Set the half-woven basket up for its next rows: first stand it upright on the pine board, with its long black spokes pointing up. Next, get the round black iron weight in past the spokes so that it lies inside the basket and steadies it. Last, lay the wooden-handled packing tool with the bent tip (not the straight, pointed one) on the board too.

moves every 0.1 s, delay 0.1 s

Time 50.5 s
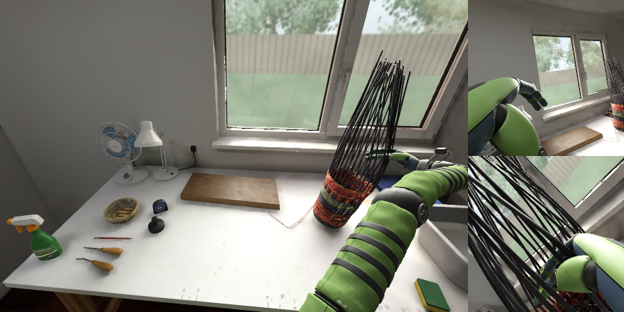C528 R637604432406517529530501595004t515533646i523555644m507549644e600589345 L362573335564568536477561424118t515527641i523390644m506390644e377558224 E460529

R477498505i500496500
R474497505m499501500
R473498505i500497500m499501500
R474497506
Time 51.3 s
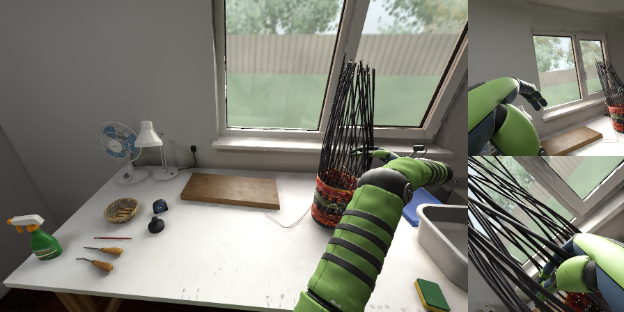C528 R622603436406517529530500595002t515533646i523549644m506550643e588576347 L362573335564568536477561424118t515527641i523390644m506390644e377558224 E460529

R497482499500500497500
R500480498499500497500i500501500
R501479498499500497500m500500501
R501478498499500497500
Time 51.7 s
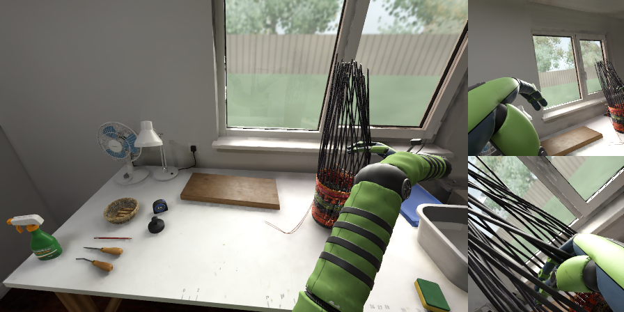C528 R620598437407520529530500595002t515533646i524550644m506550643e587574346 L362573334564568536477561424118t515527641i523390644m506390644e377558224 E460529

R502479497499500497500
R503479497499500497500i499500499
R505481496500500497500
R506482496500500497500m500500499
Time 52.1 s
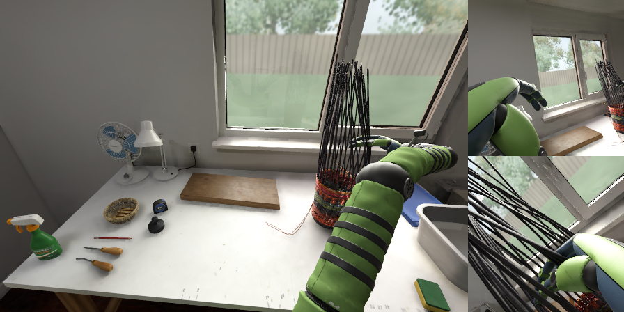C528 R621591436407524529530501595002t515533646i523550643m506550644e587573345 L362573334564568536477561424118t515527641i523390644m506390644e377558224 E460529

R507484496499500497500
R507485496499500497500
R508486496499500497500i500500501
R509487495500500497500
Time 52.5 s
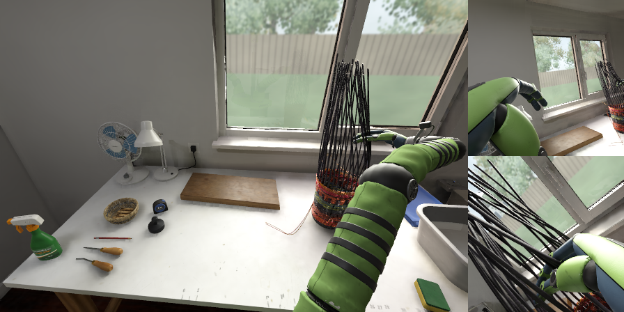C528 R624587436408528528530500595002t515533646i523550643m506550643e589574344 L362573335564568536477561424118t515527641i523390644m506390644e377558224 E460529

R510487495500500497500
R510489495500501497500
R510491495499501498500m500500501
R511493495499500498500
